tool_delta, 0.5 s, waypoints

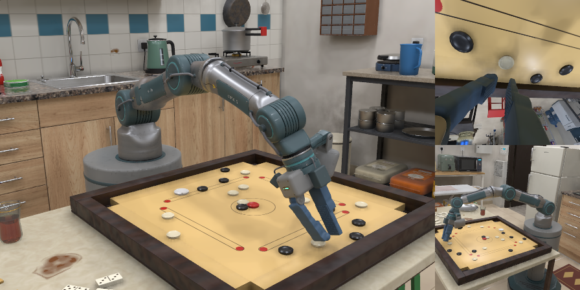R 225 406 841, 41 90 -16, 76 -24 60, 21. Base. Camera 1214, 0 26 97, 100 2 0

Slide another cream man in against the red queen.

R511497517500500500500 B500500500
